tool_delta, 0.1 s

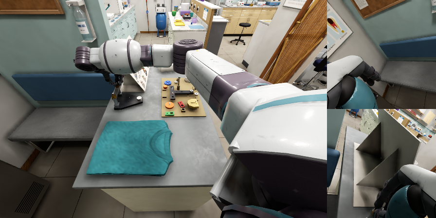R -303 453 674, 1 100 8, 50 -7 86, 3, tips 28 49 150, 33 72 153, 8 73 154. L -562 102 207, 0 100 0, 73 1 -68, 119, tips 22 14 152, 30 -130 154, 6 -130 154. Base. Head -47 45. Camera 569, 0 71 70, 100 0 0

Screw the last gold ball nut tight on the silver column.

R499501503501498500498t498509496i499495498m500494497 L500500500 B500500500
